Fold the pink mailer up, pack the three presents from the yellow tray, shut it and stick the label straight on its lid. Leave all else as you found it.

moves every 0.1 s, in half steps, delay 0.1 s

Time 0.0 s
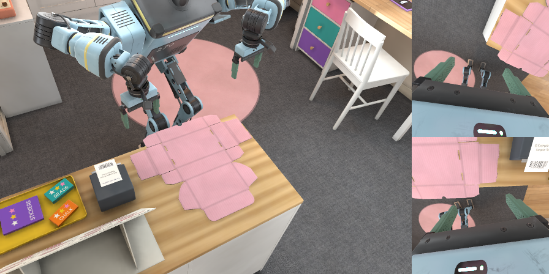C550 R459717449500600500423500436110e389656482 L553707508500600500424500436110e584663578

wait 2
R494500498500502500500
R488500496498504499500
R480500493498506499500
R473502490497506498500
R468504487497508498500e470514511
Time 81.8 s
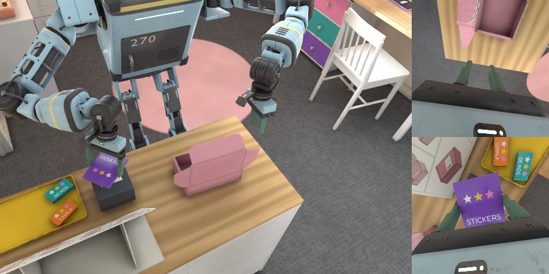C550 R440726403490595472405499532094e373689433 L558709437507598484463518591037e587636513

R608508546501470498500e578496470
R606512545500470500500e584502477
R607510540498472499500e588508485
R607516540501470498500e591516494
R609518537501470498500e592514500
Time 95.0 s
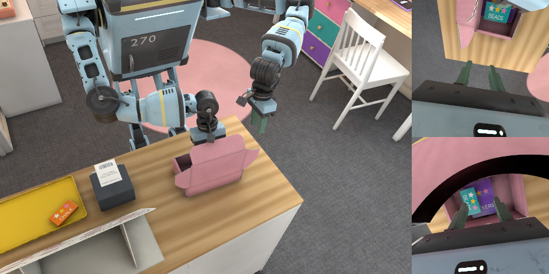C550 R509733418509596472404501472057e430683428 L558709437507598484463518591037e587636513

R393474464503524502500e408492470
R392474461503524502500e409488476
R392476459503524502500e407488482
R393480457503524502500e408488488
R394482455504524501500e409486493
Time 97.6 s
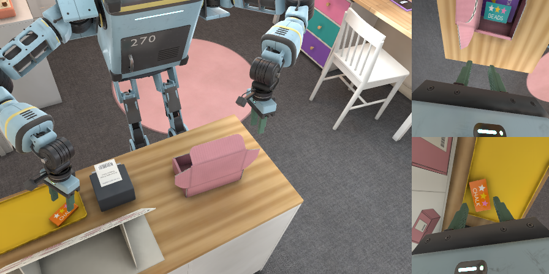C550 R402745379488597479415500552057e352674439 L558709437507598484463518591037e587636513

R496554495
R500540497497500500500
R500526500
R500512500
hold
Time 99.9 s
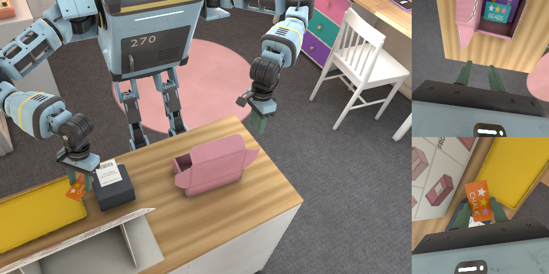C550 R424726391492597476404499528044e357671435 L558709437507598484463518591037e587636513

R592474550502476501500
R594486551503476500500
R595494549501478498500
R595504546500478500500e570518474
R596510548501478498500e576518476
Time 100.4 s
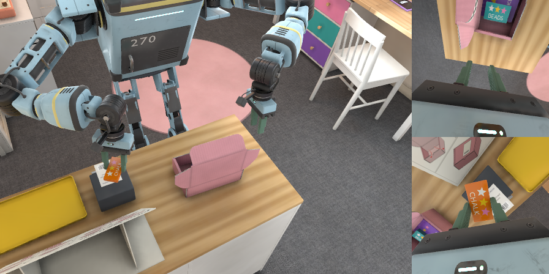C550 R451724404497597476400498506044e374677427 L558709437507598484463518591037e587636513

R596516545501478498500e579522483
R597520543500476497500e583524488
R598522539498476499500e583522491
R597526536498478499500e587522496
R598524532500478497500e583518501
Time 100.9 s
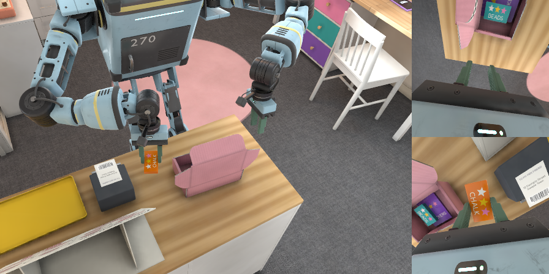C550 R475730414502597475401499487044e397683423 L558710437507598484463517591037e587636513

R599524530500476497500e585514505
R600526526497476498500e587512509
R604524521497478498500e588508515
R603518515497478498500e588504519
R596514510497478498500e582500520
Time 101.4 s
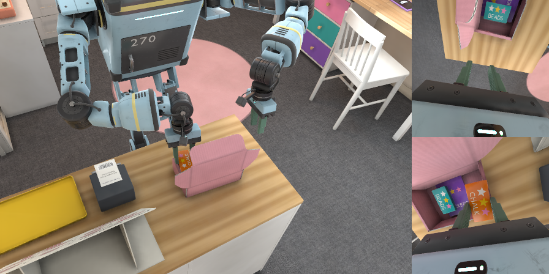C550 R506737420509596475407499464044e421685427 L558709437507598484463518591037e587636513

R560508506498486499500e551498512
R520502500
hold
hold
hold
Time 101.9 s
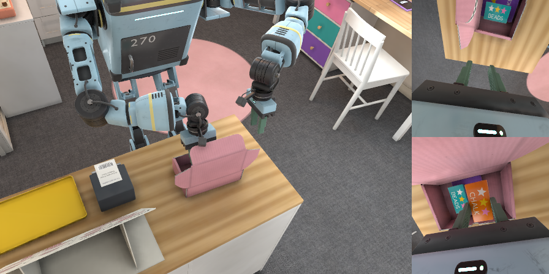C550 R511737420511596475408500460044e428685428 L558709437507598484463518591037e587636513

hold
R495512496
R489524492
R491538491
R499550494
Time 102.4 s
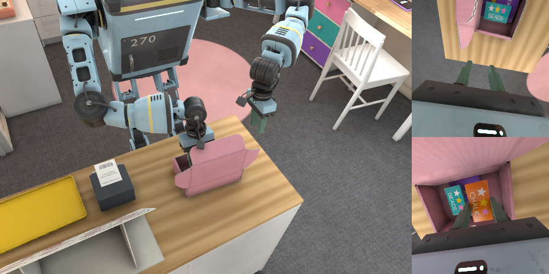C550 R509744419511596475408500460044e426687429 L558709437507598484463518591037e587636513

R501560498
R501558498
R501540498
R501520498498500499510
hold
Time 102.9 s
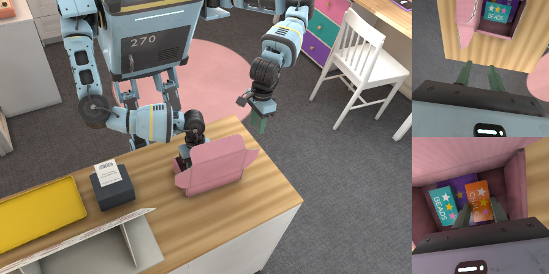C550 R510754419511596475408500460051e427693432 L558709437507598484463518591037e587636513

hold
hold
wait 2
R498470499e498482489 L512498467505502521500
R498438499e498468482 L523498438508504540500
R501432498 L526498433507504545500
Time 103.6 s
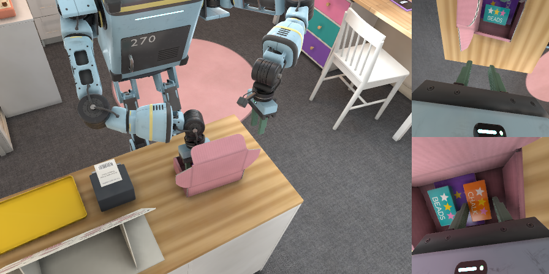C550 R509750419511596474408500460054e426689430 L560709432497599486462512592037e586640510

R502444501 L523498440506502539500
R497442500502492501500 L518498451505502531500
R489432502503466500500 L510498473503500517500
R478428499501442498497
R468428489500432497500
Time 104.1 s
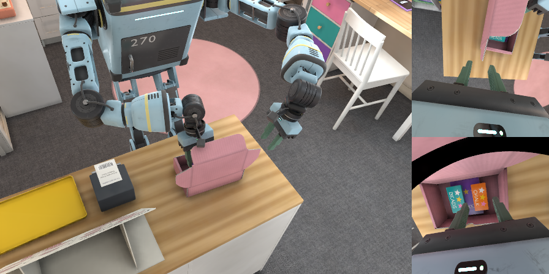C550 R507730419517596479420501440051e421681425 L565709420470595492462496593037e580648501

R464434479501432498497e436454473
R461442469501434498500
R458446460501434498497
R456454451501432498500
R458458445501432498497
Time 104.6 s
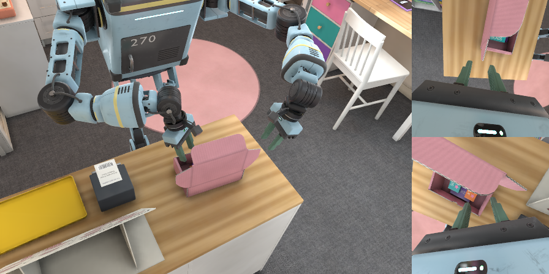C550 R496714410529596495473503404045e404671420 L565709420470595491462496592037e580648501

R460466439500432500500
R466474431500430500494
R476486424500430500500
R486498433500440497500
R493500463500466497500
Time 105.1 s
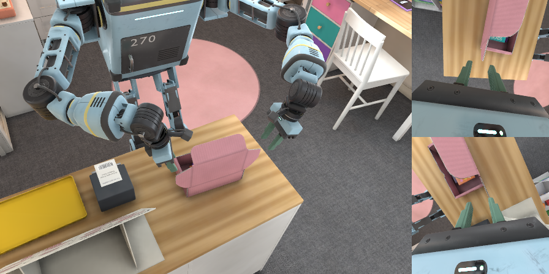C550 R488708392528595515535504406036e404666419 L565709420470595491462497592037e580648502

R498500489
hold
hold
R522552511499496502500 L483552500e498520499
R539594518499492502464 L468594499500498500463e495538494
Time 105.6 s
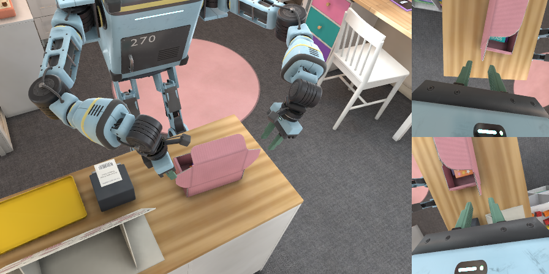C550 R489712391527595516540503409036e407668419 L563712420470595491462497592037e580649501

R530574517 L477574501
L493520500497498500500
R499500502498500499500
hold
R500502500
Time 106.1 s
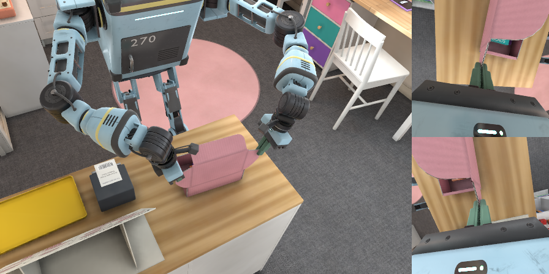C550 R493721393527595516542503409002e410672420 L560722421470595490461497592002e580653501

hold
hold
R499502502500504500500 L500500500500496500500
R497502510497522498500 L496500509498476499500
R494502523494544495500e452504498 L489500519495456496500
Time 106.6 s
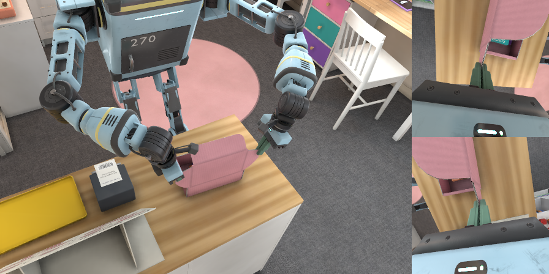C550 R493721393527595515539503408002e408672420 L560722421471595489457498590002e582652503

R494502528494554495500 L485502524494448495500
R496502529495556494500 L485502524494444498500
R501504530496556492500 L483504520496442499500e516470526
R503504530496558492500 L480504518494440501500e507464515
R505504531497558490500 L477506518494438501500e503474510
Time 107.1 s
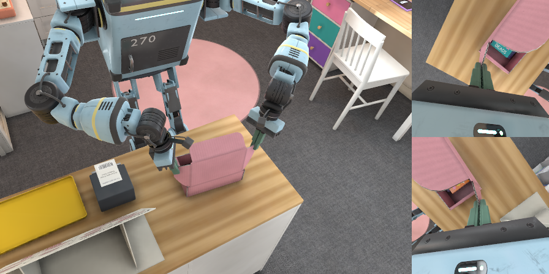C550 R492721400532594492489496401002e398674421 L556722426484594469419505558002e588645513

R508504530495556489500 L477506515494440501500e504500508
R508504530495556489500 L477506515493444503500e507530507
R510504527497556488500 L477508511493442503500e503534500
R514504522497554488500 L478506506492442504500
R516504519498552486500 L479506502491446506500
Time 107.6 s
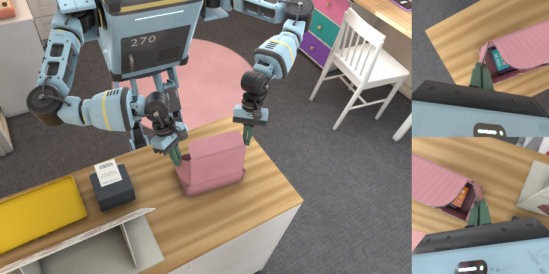C550 R493723407529591470438494422002e401680422 L549723430503590457400506506002e589649513

R516504519498552486500 L478506499491446506500
R516506519498554486500 L477506501491446506500
R516506519498552486500e538522513 L479506502491446506500
R506514522484536481500e515526513 L483518510478462499500
R493528527466514475500e484536515 L488530521461484486500
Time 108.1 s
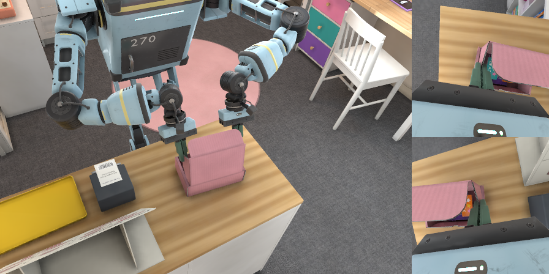C550 R497725413520584450407500463002e411687425 L543725431523584451410498456002e585655507

R486536529454502474500 L489538529452496480500
R486538529454498474500 L493540527452498478500e494568508
R491532523464498479500 L496536519461498482500e489558505
R495518514483498485500 L499520509481498492500e492532501
L503508502495498496500e498510499
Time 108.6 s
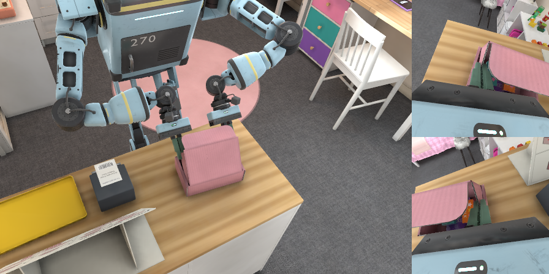C550 R495732418532556423407503464002e406696431 L540733437534556424410495456002e584670509

hold
hold
L506502499502502497500
L504502505504504495514
L492496531
